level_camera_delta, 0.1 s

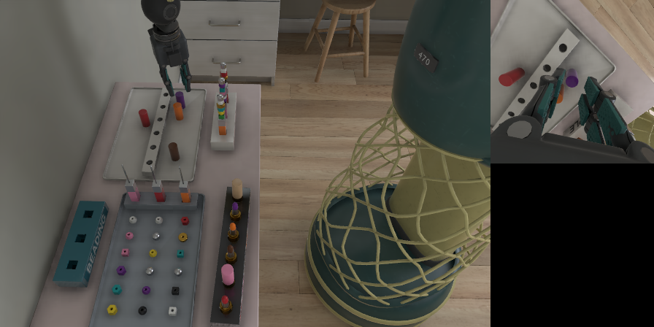R -188 705 818, 2 100 0, 93 -2 37, 33. Camera 796, 0 79 61, 100 0 0

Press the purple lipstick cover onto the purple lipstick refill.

R499510501500502501500
